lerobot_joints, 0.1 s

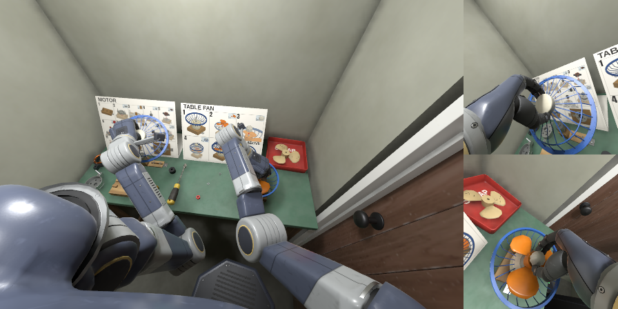R joints -53 55 30 42 -59 -109 111, 497 32 148, 0 0 -100, 10 -99 0, 30, tips 15 24 124, 24 68 125, 6 69 126, -10 43 56, -22 42 50. L joints -18 16 64 119 -3 -56 -8, 437 499 290, 42 34 -84, -57 -62 -54, 38, tips 14 -20 124, 24 -73 125, 7 -72 126, -10 -43 56, -22 -42 51. Torso joints 706. Base. Camera 106 24 741, 60 18 -78, 29 -96 0
{"right_j1.pos": -53.3, "right_j2.pos": 55.3, "right_j3.pos": 30.3, "right_j4.pos": 42.3, "right_j5.pos": -59.2, "right_j6.pos": -108.6, "right_j7.pos": 110.7, "right_grip.pos": 31, "right_thumb_x.pos": 14.8, "right_thumb_y.pos": 23.9, "right_thumb_z.pos": 124.1, "right_index_x.pos": 24.0, "right_index_y.pos": 68.4, "right_index_z.pos": 125.5, "right_middle_x.pos": 6.1, "right_middle_y.pos": 68.9, "right_middle_z.pos": 125.8, "right_ring_x.pos": -10.0, "right_ring_y.pos": 43.1, "right_ring_z.pos": 55.7, "right_little_x.pos": -22.0, "right_little_y.pos": 42.0, "right_little_z.pos": 50.5, "left_j1.pos": -17.5, "left_j2.pos": 15.6, "left_j3.pos": 63.8, "left_j4.pos": 119.4, "left_j5.pos": -3.4, "left_j6.pos": -56.4, "left_j7.pos": -7.9, "left_grip.pos": 39, "left_thumb_x.pos": 14.2, "left_thumb_y.pos": -19.7, "left_thumb_z.pos": 124.3, "left_index_x.pos": 23.5, "left_index_y.pos": -73.0, "left_index_z.pos": 125.2, "left_middle_x.pos": 7.1, "left_middle_y.pos": -71.6, "left_middle_z.pos": 125.6, "left_ring_x.pos": -10.3, "left_ring_y.pos": -42.7, "left_ring_z.pos": 56.0, "left_little_x.pos": -22.0, "left_little_y.pos": -42.0, "left_little_z.pos": 50.7, "t1.pos": 705.6, "forward.pos": 0.0, "left.pos": 0.0, "turn_left.pos": 0.0}

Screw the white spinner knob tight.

{"right_j1.pos": -56.0, "right_j2.pos": 47.9, "right_j3.pos": 26.9, "right_j4.pos": 54.7, "right_j5.pos": -57.1, "right_j6.pos": -103.7, "right_j7.pos": 93.9, "right_grip.pos": 37, "right_thumb_x.pos": 14.9, "right_thumb_y.pos": 20.3, "right_thumb_z.pos": 124.1, "right_index_x.pos": 24.0, "right_index_y.pos": 72.4, "right_index_z.pos": 125.4, "right_middle_x.pos": 6.1, "right_middle_y.pos": 72.9, "right_middle_z.pos": 125.3, "right_ring_x.pos": -10.3, "right_ring_y.pos": 42.6, "right_ring_z.pos": 56.0, "right_little_x.pos": -21.3, "right_little_y.pos": 41.2, "right_little_z.pos": 51.1, "left_j1.pos": -17.6, "left_j2.pos": 15.5, "left_j3.pos": 63.8, "left_j4.pos": 119.6, "left_j5.pos": -3.4, "left_j6.pos": -56.5, "left_j7.pos": -7.8, "left_grip.pos": 23, "left_thumb_x.pos": 20.2, "left_thumb_y.pos": -63.7, "left_thumb_z.pos": 107.3, "left_index_x.pos": 21.1, "left_index_y.pos": -50.0, "left_index_z.pos": 117.9, "left_middle_x.pos": 6.3, "left_middle_y.pos": -52.3, "left_middle_z.pos": 118.4, "left_ring_x.pos": -10.4, "left_ring_y.pos": -43.0, "left_ring_z.pos": 55.9, "left_little_x.pos": -21.5, "left_little_y.pos": -41.6, "left_little_z.pos": 50.9, "t1.pos": 705.5, "forward.pos": 0.0, "left.pos": 0.0, "turn_left.pos": 0.0}
